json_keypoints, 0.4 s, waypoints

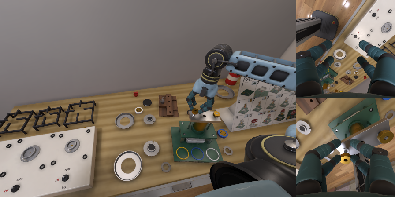R 339 -395 247, -5 9 -99, -87 -49 0, 16, tips 19 -16 131, 19 16 131, -19 17 131, -19 -17 131. L 303 240 424, 0 0 -100, 94 33 0, 49, tips 19 33 131, 19 -33 131, -19 -33 131, -19 33 131. Base. Head -29 46. Camera 123 -40 669, 61 -33 -72, -48 -88 0
{"right": {"points": [344.5, -405.9, 366.4, 354.1, -386.7, 247.0, 323.1, -404.2, 247.0], "thumb": [18.7, -15.9, 131.3], "index": [18.6, 16.0, 131.1], "middle": [-18.6, 17.0, 131.3], "ring": [-18.6, -17.0, 131.3]}, "left": {"points": [303.0, 239.5, 543.6, 335.7, 251.1, 423.6, 270.3, 228.2, 423.6], "thumb": [18.5, 32.6, 131.4], "index": [18.6, -32.9, 131.1], "middle": [-18.6, -32.8, 131.1], "ring": [-18.6, 32.8, 131.0]}, "base": [0.0, 0.0, 0.000], "head": [-0.499, 0.800]}

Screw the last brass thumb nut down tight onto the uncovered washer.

{"right": {"points": [344.3, -405.8, 364.4, 354.3, -386.6, 245.0, 322.9, -404.3, 244.9], "thumb": [18.7, -16.0, 131.5], "index": [18.6, 16.3, 131.2], "middle": [-18.6, -17.0, 112.3], "ring": [-18.6, 19.0, 110.3]}, "left": {"points": [303.0, 239.7, 542.9, 335.7, 251.7, 422.8, 270.1, 227.9, 422.9], "thumb": [18.5, 32.7, 131.4], "index": [18.6, -32.6, 131.1], "middle": [-18.6, -33.0, 131.1], "ring": [-18.6, 32.7, 131.3]}, "base": [-0.2, -0.2, -0.001], "head": [-0.497, 0.800]}
